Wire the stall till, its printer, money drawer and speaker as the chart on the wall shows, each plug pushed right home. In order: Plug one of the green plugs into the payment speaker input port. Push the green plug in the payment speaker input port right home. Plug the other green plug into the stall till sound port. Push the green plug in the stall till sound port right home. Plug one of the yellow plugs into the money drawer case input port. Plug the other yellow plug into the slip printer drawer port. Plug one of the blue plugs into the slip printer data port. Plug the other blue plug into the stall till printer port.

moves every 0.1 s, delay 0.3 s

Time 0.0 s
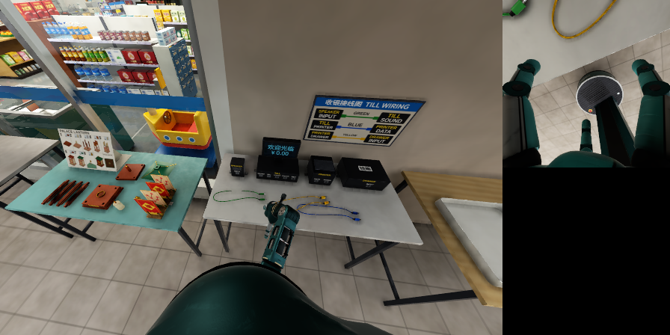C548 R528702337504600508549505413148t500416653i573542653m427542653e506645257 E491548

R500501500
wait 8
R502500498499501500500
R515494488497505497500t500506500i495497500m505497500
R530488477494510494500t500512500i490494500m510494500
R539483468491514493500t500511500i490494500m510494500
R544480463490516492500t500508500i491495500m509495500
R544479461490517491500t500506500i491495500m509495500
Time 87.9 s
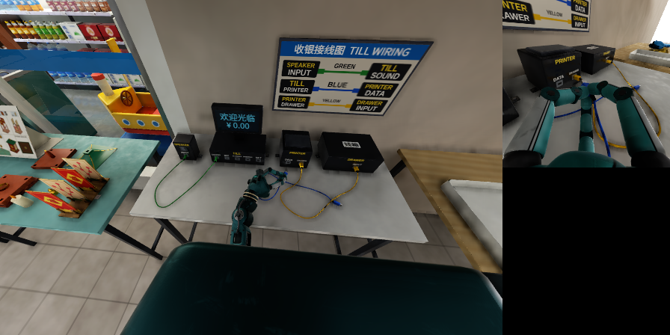C550 R533639354583504556549542424001t500496647i509505650m490506650e488645243 E415550

R510511510489489492500
R509515513486490491500
R510518516484492490500
R508519517485494491500
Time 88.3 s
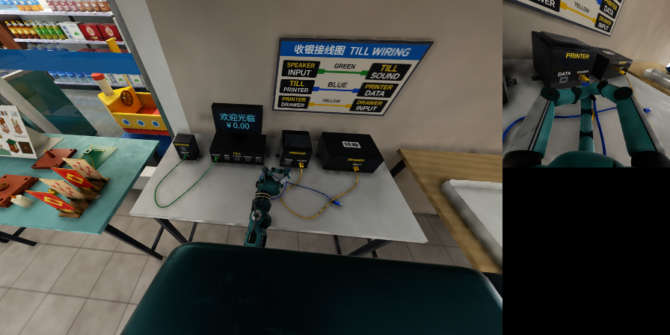C550 R539642360571506570568521429001t500496647i509505650m490506650e491645244 E415550

R506518516487497493500
R503514514492499495500
R501510511496499498500
R500505506
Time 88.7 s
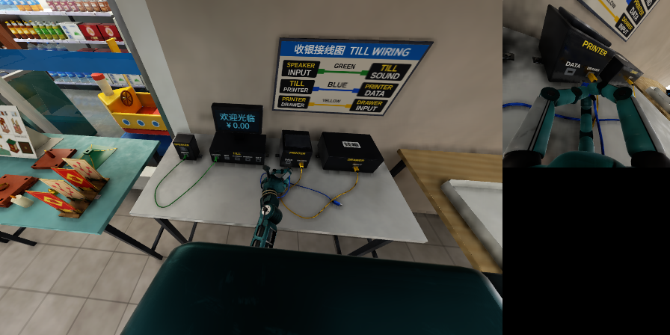C550 R542649367564513575576496436001t500496647i509505650m490506650e495644249 E415550

hold
hold
R500501500
R500501501m524487483
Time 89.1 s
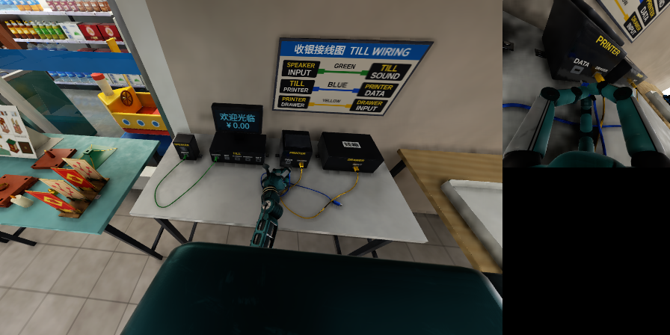C550 R543653371564515575577490437001t500496647i509505650m490506650e497642254 E415550

R500500506
R499500511500499500500
R498500514i476487483
R499499514499499499500
R501501509
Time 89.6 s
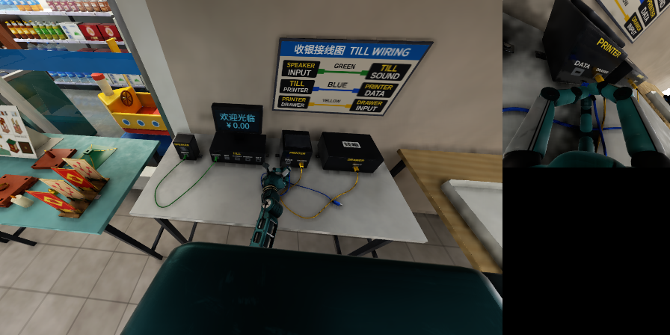C550 R543652373564515575577490437001t500496647i509505650m490506650e497641255 E415550

R503503504500499500500
R504503501
R503502502
R501502503
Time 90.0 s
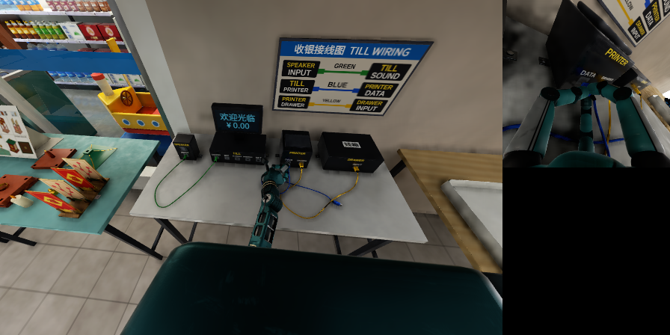C550 R542652378563515576578489438001t500496647i509505650m490506650e498639260 E415550

R500502504
R500503504
R500504504499500501500
R501505504497500501500
